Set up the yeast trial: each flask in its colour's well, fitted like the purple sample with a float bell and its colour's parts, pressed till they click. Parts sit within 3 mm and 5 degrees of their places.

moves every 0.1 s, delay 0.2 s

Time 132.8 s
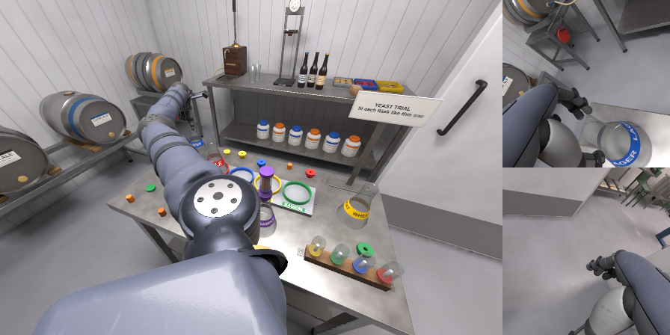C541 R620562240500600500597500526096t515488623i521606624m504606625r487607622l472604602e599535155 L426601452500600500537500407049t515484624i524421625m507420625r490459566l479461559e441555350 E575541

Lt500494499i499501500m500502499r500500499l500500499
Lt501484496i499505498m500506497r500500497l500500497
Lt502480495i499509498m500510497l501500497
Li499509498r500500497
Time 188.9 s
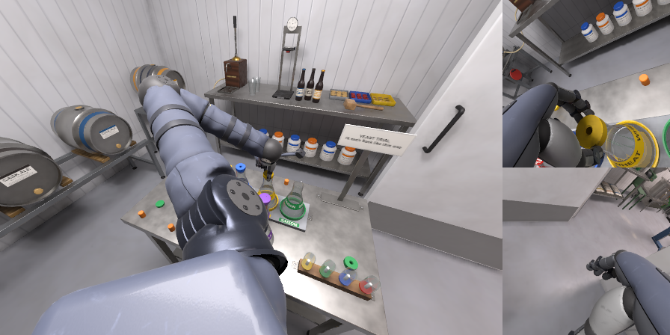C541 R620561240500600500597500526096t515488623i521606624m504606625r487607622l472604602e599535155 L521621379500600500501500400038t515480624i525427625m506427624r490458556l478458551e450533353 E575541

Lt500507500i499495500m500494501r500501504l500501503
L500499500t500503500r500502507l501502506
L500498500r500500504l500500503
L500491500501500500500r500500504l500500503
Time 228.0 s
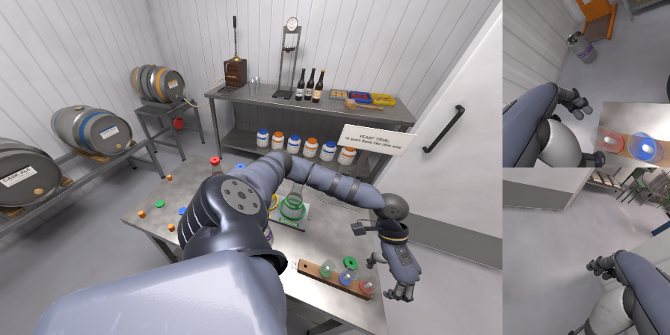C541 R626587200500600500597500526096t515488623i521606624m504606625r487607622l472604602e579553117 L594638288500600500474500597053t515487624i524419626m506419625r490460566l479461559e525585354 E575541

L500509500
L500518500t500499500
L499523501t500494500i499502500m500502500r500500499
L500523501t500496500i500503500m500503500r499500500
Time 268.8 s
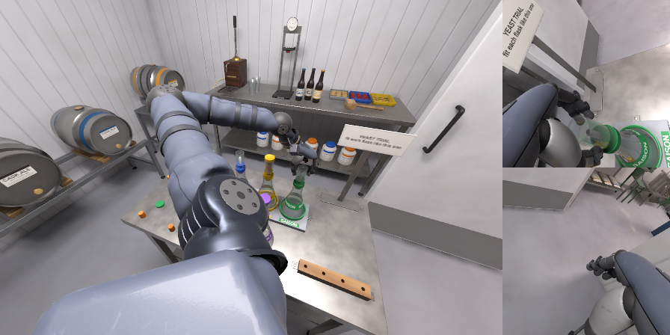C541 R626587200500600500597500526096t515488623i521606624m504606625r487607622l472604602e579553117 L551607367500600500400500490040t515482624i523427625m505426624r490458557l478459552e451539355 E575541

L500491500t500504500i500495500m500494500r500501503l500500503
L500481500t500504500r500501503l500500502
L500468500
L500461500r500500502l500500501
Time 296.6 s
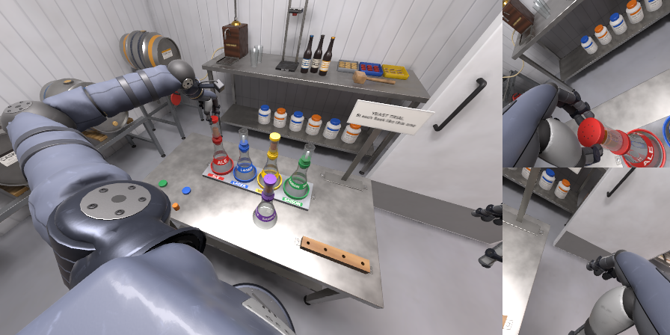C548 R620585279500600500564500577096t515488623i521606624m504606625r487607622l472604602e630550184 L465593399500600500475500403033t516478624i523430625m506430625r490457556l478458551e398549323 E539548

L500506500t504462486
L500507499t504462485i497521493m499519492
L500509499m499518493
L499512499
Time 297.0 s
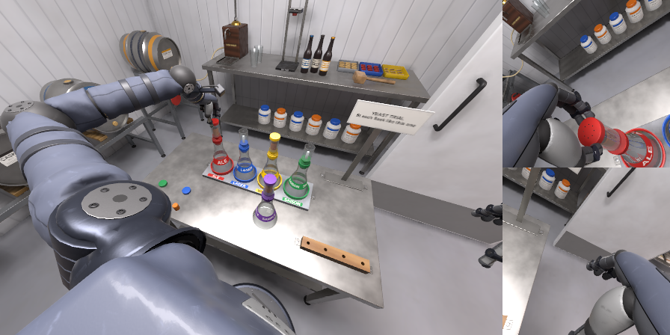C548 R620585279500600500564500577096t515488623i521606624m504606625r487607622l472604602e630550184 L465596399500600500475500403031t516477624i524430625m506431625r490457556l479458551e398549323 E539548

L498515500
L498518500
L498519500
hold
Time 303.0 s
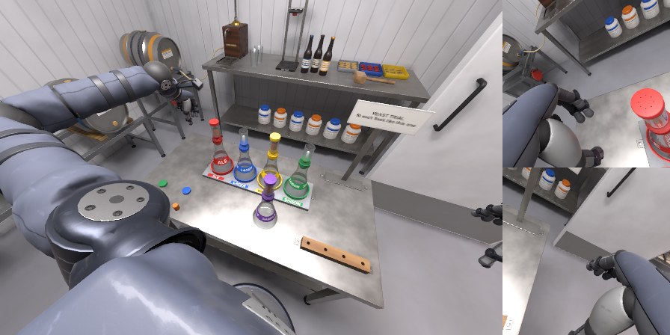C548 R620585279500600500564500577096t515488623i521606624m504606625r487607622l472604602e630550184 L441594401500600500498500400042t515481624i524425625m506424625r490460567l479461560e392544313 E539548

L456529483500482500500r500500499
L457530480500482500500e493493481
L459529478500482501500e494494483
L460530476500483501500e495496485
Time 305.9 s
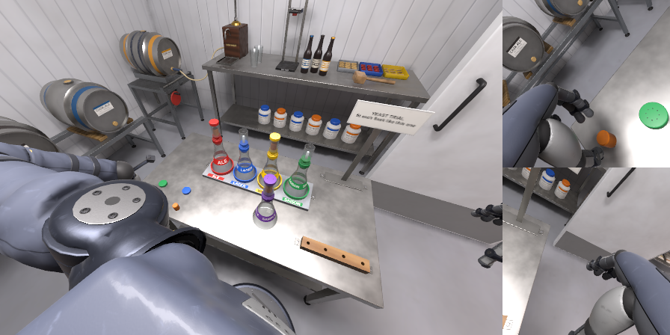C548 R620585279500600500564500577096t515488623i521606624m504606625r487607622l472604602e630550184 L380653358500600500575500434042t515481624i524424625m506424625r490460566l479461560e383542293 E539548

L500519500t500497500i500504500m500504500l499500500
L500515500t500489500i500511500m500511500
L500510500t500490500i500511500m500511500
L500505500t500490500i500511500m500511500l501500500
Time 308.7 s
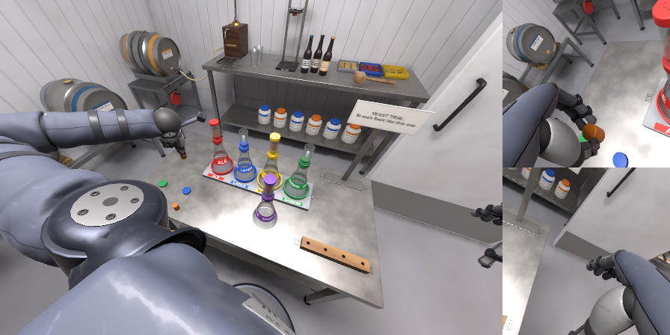C548 R620585279500600500564500577096t515488623i521606624m504606625r487607622l472604602e630550184 L438610371500600500552500414016t515469624i524438625m506438625r490457556l478458551e386543302 E539548

L546471512500514500500
L546473512500514500500
L548475513500514500500
L549478513500514500500
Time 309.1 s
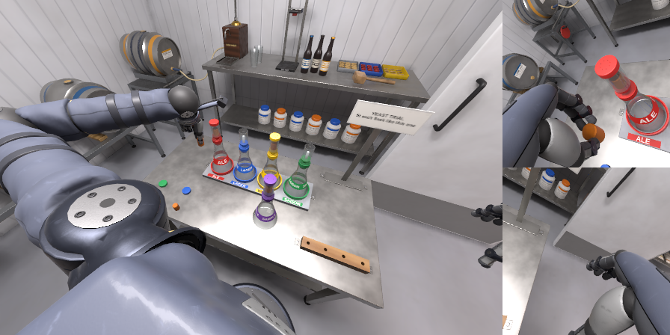C548 R620585279500600500564500577096t515488623i521606624m504606625r487607622l472604602e630550184 L458597376500600500533500406016t515469624i524438625m506438625r490457556l478458551e392547314 E539548

L550480514500515499500
L550483514500514499500
L547488514500512500500e534505530
L543494513500509500500e532502526
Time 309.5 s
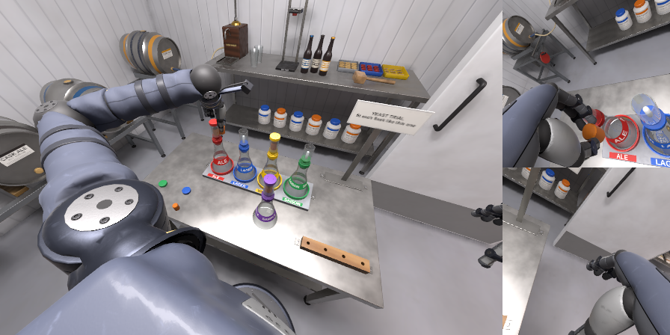C548 R620585279500600500564500577096t515488623i521606624m504606625r487607622l472604602e630550184 L479588381500600500512500401016t515469624i524438625m506438625r490457556l478458551e404552329 E539548

L531502509500505500500
L519508505
L508507502
L501503500501500499500
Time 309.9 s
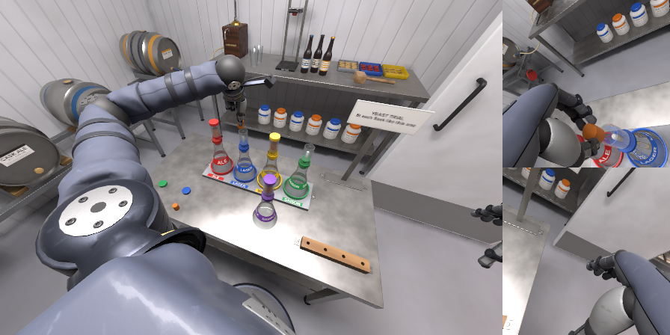C548 R620585279500600500564500577096t515488623i521606624m504606625r487607622l472604602e630550184 L494587386499600499501499400016t515469624i524438625m506438625r490457556l478458551e417553340 E539548

Li499506498
hold
hold
L500505500
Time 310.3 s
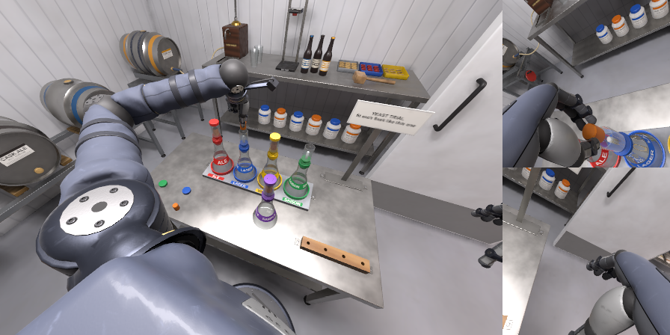C548 R620585279500600500564500577096t515488623i521606624m504606625r487607622l472604602e630550184 L496588386500600500501500400016t515469624i524438625m506438625r490457556l478458551e419554341 E539548

L500511500
L500513499
L500512500
L499509500
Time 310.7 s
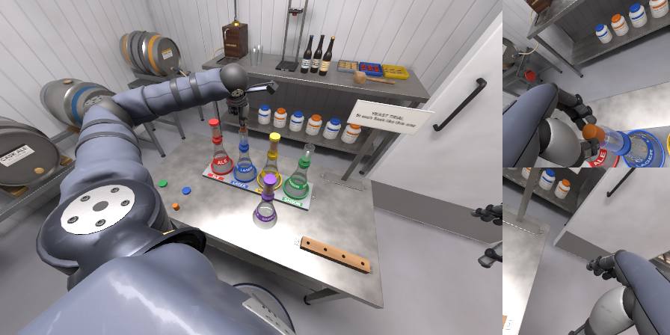C548 R620585279500600500564500577096t515488623i521606624m504606625r487607622l472604602e630550184 L496591386500600500501500400016t515469624i524438625m506438625r490457556l478458551e418555341 E539548

L500506500t501493498i499504499m500503499
Lt500498500i500501500m500501500
Lt500501500i500499500m500499500
Lt500502500i500498500m500498500
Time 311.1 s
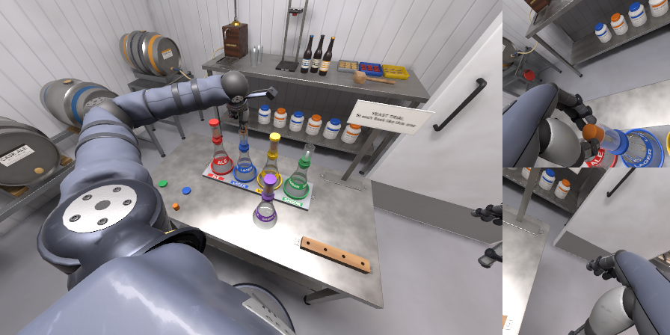C548 R620585279500600500564500577096t515488623i521606624m504606625r487607622l472604602e630550184 L496594386500600500501500400017t515470624i524438625m506438625r490457556l478458551e418555340 E539548

Li500498500m500498500
hold
Lt500502500i500497500m500497500r500501501l500501501
Li500497500r500501502l500502504
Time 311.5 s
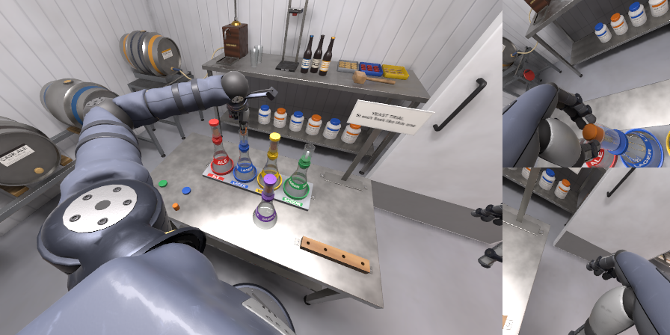C548 R620585279500600500564500577096t515488623i521606624m504606625r487607622l472604602e630550184 L496594386500600500501500400021t515472624i524436625m506435625r490457556l478458551e418556340 E539548

Lr500502506l500501503
Lm500499500r500501504l501502503
Lt500504500i500496500m500496500r500501507l501501504
Lr500501505
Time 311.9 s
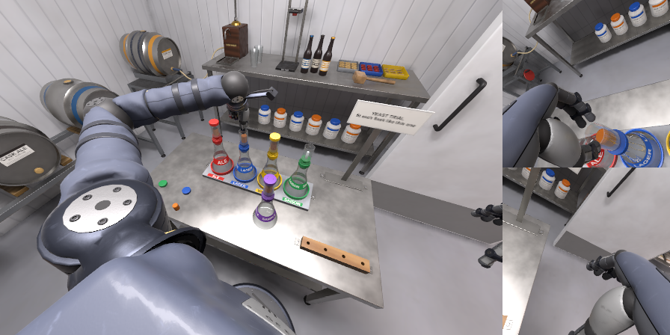C548 R620585279500600500564500577096t515488623i521606624m504606625r487607622l472604602e630550184 L496594386500600500501500400026t515473624i524433625m506433625r490459560l478460555e418556340 E539548

Lr500501503l500499503
Lr500500502l500500502
Lr500500501
hold
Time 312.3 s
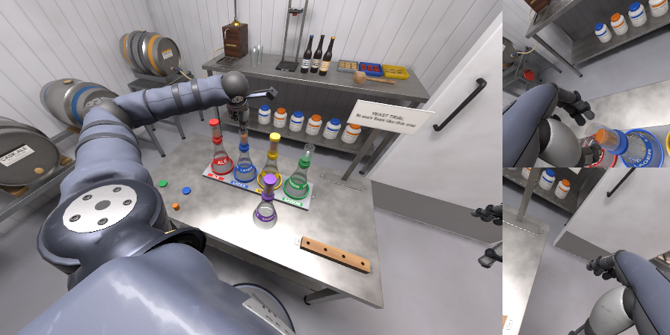C548 R620585279500600500564500577096t515488623i521606624m504606625r487607622l472604602e630550184 L496594386500600500501500400033t514477624i524429625m506429625r490460565l479461559e418556340 E539548

hold
hold
hold
hold
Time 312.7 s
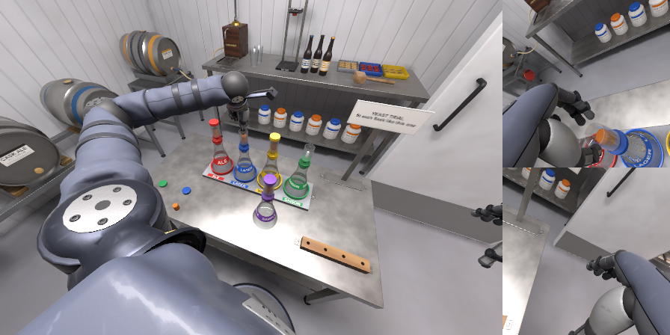C548 R620585279500600500564500577096t515488623i521606624m504606625r487607622l472604602e630550184 L496594386500600500501500400033t514477624i524429625m506429625r490460566l479461560e418556340 E539548

hold
hold
hold
L497493498t501506500i500495500m500495500
L492486496t501512500i500489500m500489500
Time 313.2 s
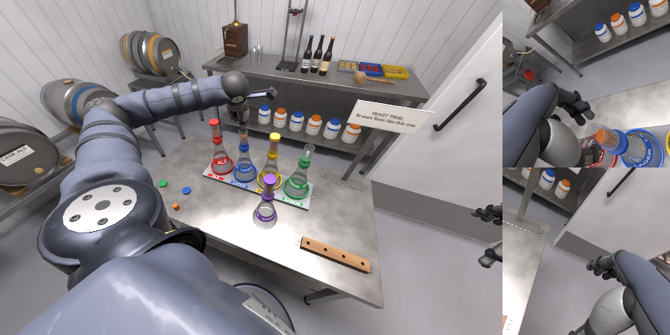C548 R620585279500600500564500577096t515488623i521606624m504606625r487607622l472604602e630550184 L496594386500600500501500400033t514477624i524429625m506429625r490460566l479461560e418556340 E539548

L480483490
L468486483
L458493478500498500500
L453501476500497500500
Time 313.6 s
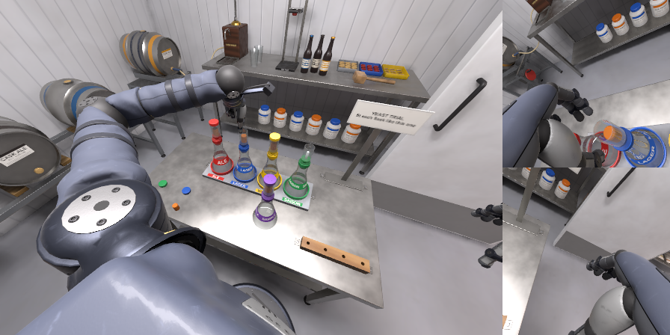C548 R620585279500600500564500577096t515488623i521606624m504606625r487607622l472604602e630550184 L492590384500600500501500400052t515487624i524420625m506420625r490460566l479461560e414554338 E539548

L452512477500497500500
L454521480500496501500
L458530483499496501500e471491458
L462536486499496500500e478491462
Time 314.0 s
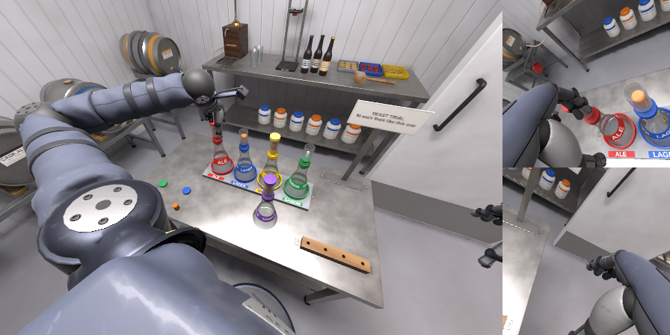C548 R620585279500600500564500577096t515488623i521606624m504606625r487607622l472604602e630550184 L473590375500600501504501400056t515489624i524418625m506418625r490460566l479461560e398550322 E539548

L465540489500496500500
L466543490500496500500
L468544491500496500500
L469545492500497500500
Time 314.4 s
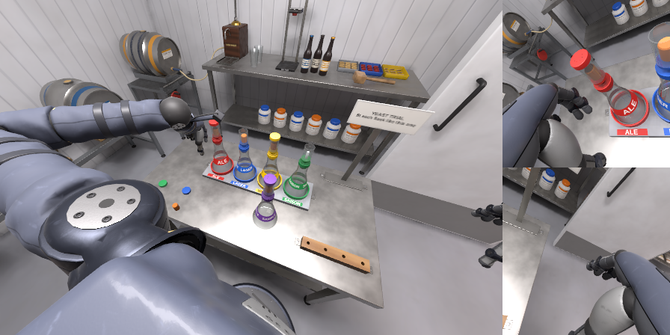C548 R620585279500600500564500577096t515488623i521606624m504606625r487607622l472604602e630550184 L456605369500600500511500401056t515489624i524418625m506418625r490460566l479461560e388545306 E539548

L470546494500497500500
L470546494500496500500e499502497
L471546495500496500500
L472546495500497500500
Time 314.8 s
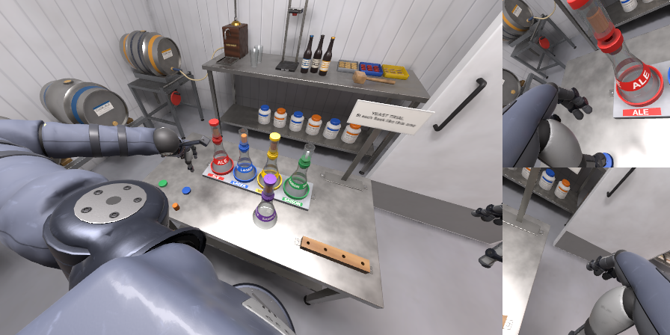C548 R620585279500600500564500577096t515488623i521606624m504606625r487607622l472604602e630550184 L443624366500600500515500401056t515489624i524418625m506418625r490460566l479461560e385541300 E539548

L474544496500497500500
L477541497500496501500
L484532498
L491523499500498500500
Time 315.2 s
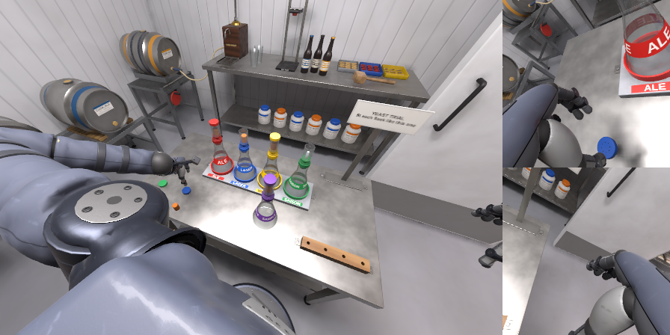C548 R620585279500600500564500577096t515488623i521606624m504606625r487607622l472604602e630550184 L431644364500600500521500402056t515489624i524418625m506418625r490460566l479461560e386544302 E539548

L496511499
L499503500
hold
hold
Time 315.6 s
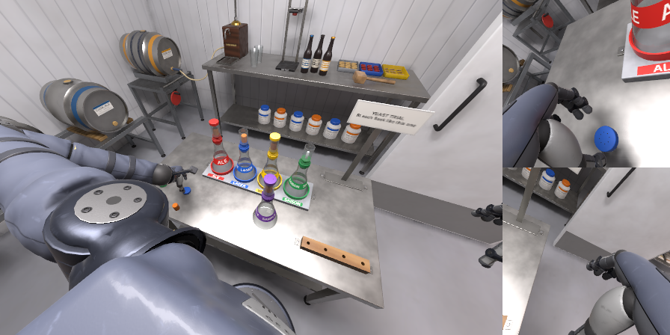C548 R620585279500600500564500577096t515488623i521606624m504606625r487607622l472604602e630550184 L426654363500600500524500403056t515489624i524418625m506418625r490460566l479461560e388546307 E539548

hold
hold
L501508499
L501517498501500500500t500498500i500501500
L501522499t500493500i499503500m500503500r500500499l500500499
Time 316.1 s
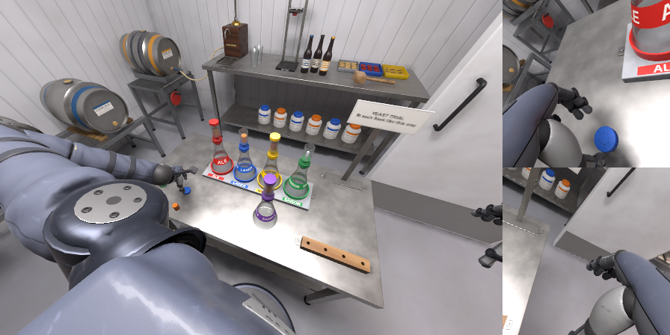C548 R620585279500600500564500577096t515488623i521606624m504606625r487607622l472604602e630550184 L426654363500600500524500403056t515489624i524418625m506418625r490460566l479461560e388547307 E539548

L500522500t500496500i500503500r499500500l501500500
L500518500t500489500i500511500m500511500r499500500
L500512499t500489500i500512500m500512500r500500501e508504512
L500506499t500490500i500511500m500511500e505502507
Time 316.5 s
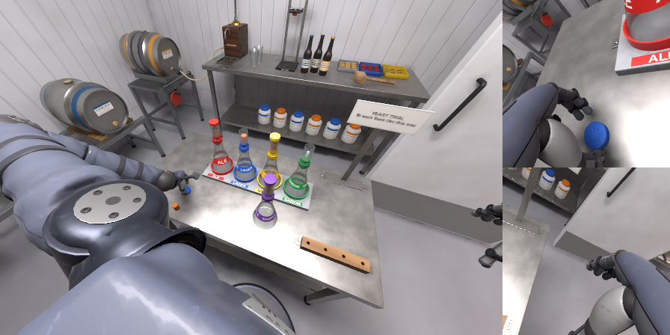C548 R620585279500600500564500577096t515488623i521606624m504606625r487607622l472604602e630550184 L426662363500600501524501403049t515485624i524420625m506420625r490460566l479461559e391550313 E539548

Lt500502500i500501500m500501500e503501503
Lt500498499i499501499m500501499r500500499
Lt501493498i499503499m500503498r500500497l500500498
Lt501489498i499505499m500505498
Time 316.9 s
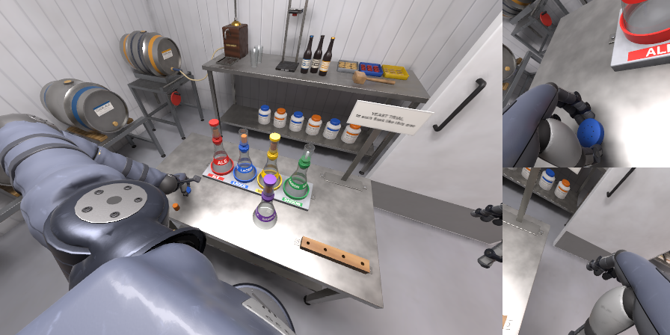C548 R620585280500600500564500577096t515488623i521606624m504606625r487607622l472604602e630550184 L426666363500600501524501403034t515479625i524430626m506429626r490460567l479461560e393552316 E539548

Lr500500497l501500497
L500498500t500489498i500505499m500505499r500500497
L500490500499500500500r500500497l501499497
L501479501499501500500r500500497
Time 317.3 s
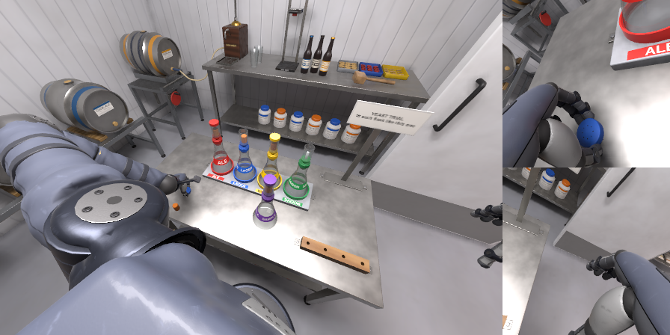C548 R620585279500600500564500577096t515488623i521606624m504606625r487607622l472604602e630550184 L426666363500600501524501403033t516478624i524430625m506429625r490460563l479461557e393552317 E539548

L507465502r500500497l500500498
L513455502500502500500t501490498r500499497l500500498
L519449503500503500500
L523448505500503500500
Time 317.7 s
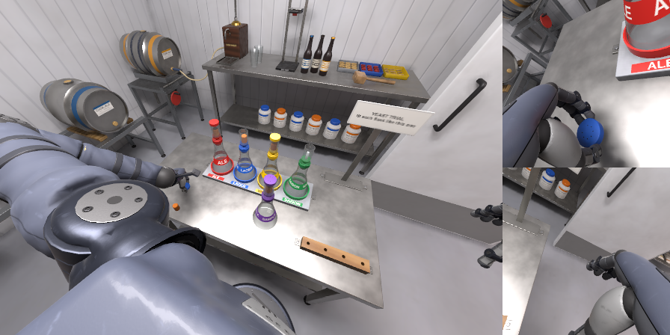C548 R620585279500600500564500577096t515488623i521606624m504606625r487607622l472604602e630550184 L428655363500600500523500403033t515478624i524430625m506429625r490460560l479461554e390548310 E539548

L527450506500503500500r500499498l500499499
L528451507500503500500
L530452507500503500500
L531453507500503500500r499499499l500499499
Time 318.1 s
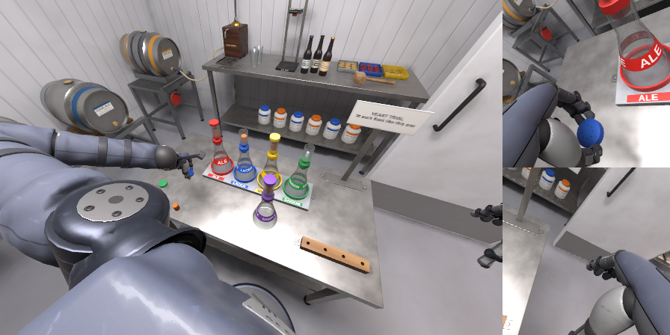C548 R620585279500600500564500577096t515488623i521606624m504606625r487607622l472604602e630550184 L438633365500600500518500402033t515478624i524430625m506429625r490459557l479460552e386542303 E539548

L534454508500504500500
L535455510500504500500
L537458511499504500500
L539460513499504499500
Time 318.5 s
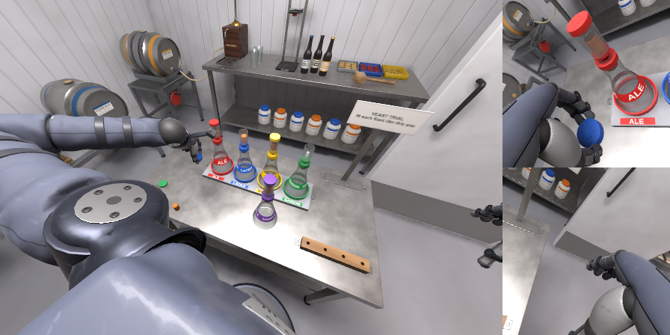C548 R620585280500600500564500577096t515488623i521606624m504606625r487607622l472604602e630550184 L452613368499600500513500401033t515478624i524430625m506429625r490458556l478459551e387542304 E539548

L541463514500504499500
L543466516500504500500
L546471518500504500500
L547476521500504500500
